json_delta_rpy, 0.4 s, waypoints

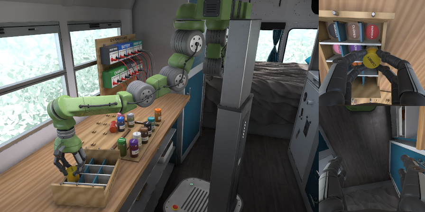R 150 -594 170, 0 0 -100, 100 2 0, 126, tips 18 -74 147, 18 74 147, -18 74 147, -18 -74 147. L 306 700 90, 1 0 -100, 89 46 1, 18, tips 19 16 147, 18 -18 146, -18 -17 146, -18 16 146. Base. Camera -350 1139 634, 48 -79 -37, -85 -52 0

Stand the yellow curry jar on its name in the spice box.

{"right": {"position": {"x": 0.2, "y": 0.8, "z": 0.5}, "rotation": {"roll": -0.1, "pitch": 0.2, "yaw": 0.0}, "ring": {"ring_x": 0.0, "ring_y": 0.1, "ring_z": 0.0}}, "left": {"position": {"x": -0.3, "y": -0.1, "z": -1.5}, "rotation": {"roll": -0.3, "pitch": 0.6, "yaw": 0.0}, "grip": 0.20, "thumb": {"thumb_x": 0.2, "thumb_y": 4.2, "thumb_z": 0.4}, "index": {"index_x": 0.0, "index_y": -4.0, "index_z": 0.4}, "middle": {"middle_x": 0.0, "middle_y": -3.6, "middle_z": 0.4}, "ring": {"ring_x": 0.0, "ring_y": 4.2, "ring_z": 0.6}}, "base": {"forward": 0.1, "left": -0.1, "turn_left": 0.0}}
